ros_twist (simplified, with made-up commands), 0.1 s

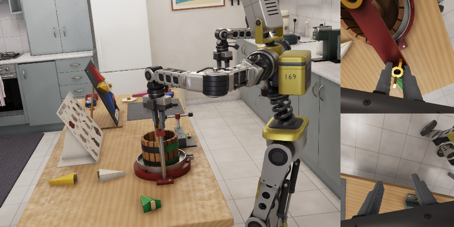R 369 -311 292, 0 0 -100, -85 53 0, 52. L 373 435 245, 0 0 -100, -98 18 0, 19. Base. Camera -412 1814 776, 45 -84 -29, -89 -45 -8

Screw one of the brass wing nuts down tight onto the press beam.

right_twist: {linear: {x: 0.000, y: 0.000, z: 0.000}, angular: {x: 0.00, y: 0.00, z: 0.00}}
right_gripper: {position: 0.052}
left_twist: {linear: {x: 0.000, y: 0.000, z: 0.000}, angular: {x: 0.00, y: 0.00, z: -0.85}}
left_gripper: {position: 0.000}
cmd_vel: {linear: {x: 0.000, y: 0.000}, angular: {z: 0.00}}
